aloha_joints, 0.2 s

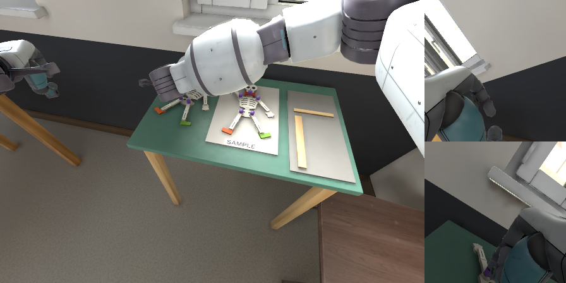R joints 132 10 -117 95 30 -85 118, 864 96 37, 45 -11 -88, 85 -24 47, 0, tips 30 55 100, 25 62 154, 8 54 93. L joints 149 86 -117 135 26 -78 87, 666 462 171, 36 21 -91, -79 -45 -42, 8, tips 25 -38 133, 26 -79 136, 9 -54 93. Torso joints 276. Base. Camera 250 1 475, 59 1 -81, 2 -100 0
[2.607, 1.501, -2.039, 2.350, 0.462, -1.359, 1.525, 0.07, 0.025, -0.038, 0.133, 0.026, -0.079, 0.136, 0.009, -0.054, 0.093, 2.304, 0.169, -2.046, 1.654, 0.520, -1.489, 2.059, 0.00, 0.030, 0.055, 0.100, 0.025, 0.062, 0.154, 0.008, 0.054, 0.093, 0.276, 0.000, 0.000, 0.000]

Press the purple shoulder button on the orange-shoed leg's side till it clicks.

[2.607, 1.495, -2.039, 2.342, 0.465, -1.356, 1.525, 0.07, 0.025, -0.038, 0.133, 0.026, -0.079, 0.136, 0.009, -0.054, 0.093, 2.267, 0.170, -2.038, 1.632, 0.496, -1.483, 2.046, 0.00, 0.030, 0.055, 0.100, 0.026, 0.060, 0.154, 0.008, 0.054, 0.094, 0.274, 0.000, 0.000, 0.000]
